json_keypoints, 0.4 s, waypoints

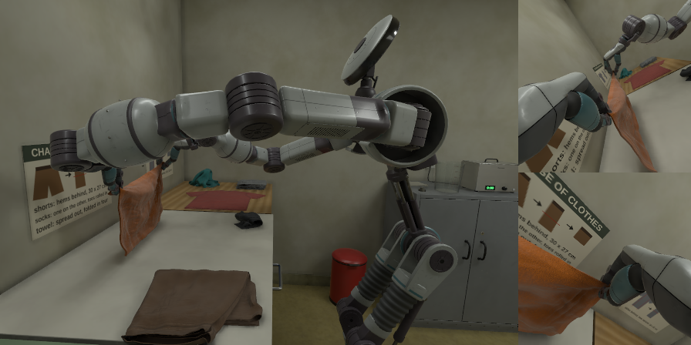R 921 -167 1108, 47 -20 -86, 88 -1 48, 0, tips 21 47 153, 30 63 155, 6 64 154. L 923 208 1087, 10 -50 -86, -16 85 -51, 0, tips 22 -47 154, 31 -64 155, 9 -59 154. Base. Camera 429 1073 1291, 5 -99 -16, -100 -5 2
{"right": {"points": [865.3, -142.8, 1210.8, 912.5, -167.1, 1102.7, 930.1, -167.3, 1112.3], "thumb": [20.9, 47.0, 153.0], "index": [30.4, 63.4, 155.1], "middle": [5.6, 63.8, 154.0]}, "left": {"points": [911.3, 267.8, 1190.9, 921.7, 216.8, 1082.3, 924.8, 199.9, 1092.4], "thumb": [22.4, -47.3, 153.8], "index": [31.0, -64.2, 155.5], "middle": [9.0, -58.7, 153.7]}, "base": [0.0, 0.0, 0.000]}

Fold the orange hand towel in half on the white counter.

{"right": {"points": [806.4, -142.8, 1146.1, 845.2, -166.9, 1034.7, 863.5, -167.1, 1042.9], "thumb": [26.4, 83.4, 136.3], "index": [28.0, 37.0, 142.0], "middle": [6.8, 53.7, 148.4]}, "left": {"points": [853.4, 263.7, 1127.6, 858.6, 217.9, 1016.4, 860.4, 200.3, 1025.5], "thumb": [25.8, -85.3, 136.4], "index": [27.8, -36.2, 142.7], "middle": [6.8, -48.7, 147.9]}, "base": [0.0, 0.1, 0.000]}
